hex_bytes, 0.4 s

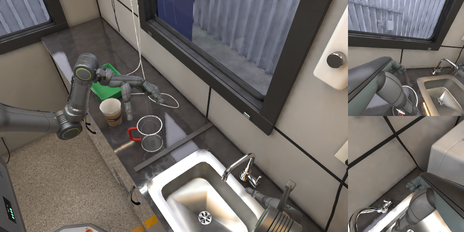R 273 759 304, -18 68 71, 85 47 -23, 114, tips 18 -13 147, 25 124 148, 5 125 149, -15 125 145, -33 123 122. L -119 691 631, 42 73 -54, -79 0 -62, 114, tips 18 13 147, 25 -124 148, 5 -124 149, -15 -125 145, -33 -123 122. Camera 907, -1 76 65, 100 2 0

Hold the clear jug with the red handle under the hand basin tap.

77D86989E80080080000080080080080080080080080080080080080080080080076F8048A1800800800000800800800800800800800800800800800800800800800
